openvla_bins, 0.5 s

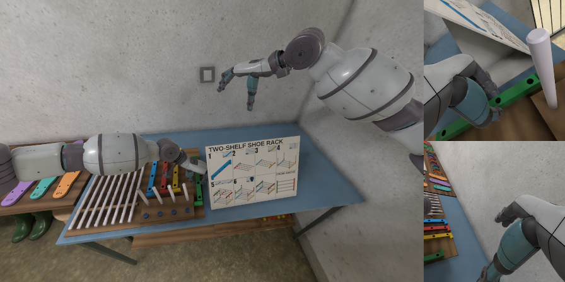R 92 -173 570, -22 57 79, -76 -60 23, 119, tips 21 -14 152, 30 130 154, 6 130 155. L -70 202 743, -3 73 68, -99 7 -12, 17, tips 22 -39 153, 30 -76 155, 5 -76 154. Base. Head -7 43. Camera 689, 0 -73 -69

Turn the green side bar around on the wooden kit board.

128 128 128 128 128 128 255 128 128 128 128 128 128 128 128 128 119 94 116 128 128 128 5 128 128 128 128 128 128 128 128 128 128 128 128 128 128
